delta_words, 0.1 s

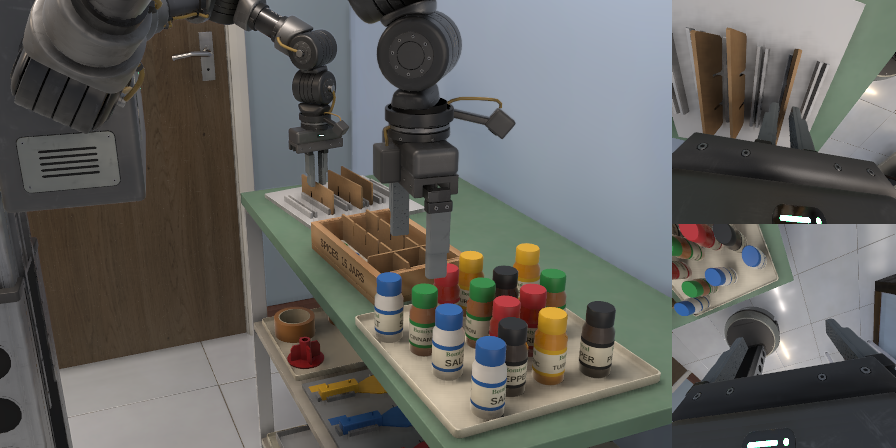R 81 323 761, 0 100 0, 23 0 -97, 110. L -54 524 1613, 0 100 0, -88 0 -47, 16. Base. Camera 1375, -1 36 93, 100 2 0

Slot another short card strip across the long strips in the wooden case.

R right 0 L down 15 tipaway 0 B500500500
